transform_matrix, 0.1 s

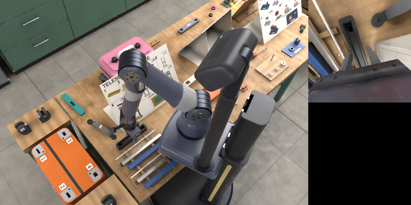R 328 144 840, 0 -1 -100, 94 -34 0, 48. Base. Camera -105 671 2189, 27 -48 -84, -87 -49 0
matrix: 0.340 0.941 -0.003 0.328 0.940 -0.340 -0.008 0.144 -0.008 0.000 -1.000 0.840; gripper: 0.048
base: 0.000 0.000 0.000

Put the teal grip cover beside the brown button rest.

matrix: 0.341 0.940 -0.002 0.328 0.940 -0.341 -0.007 0.144 -0.008 0.001 -1.000 0.840; gripper: 0.050
base: 0.000 0.000 0.001
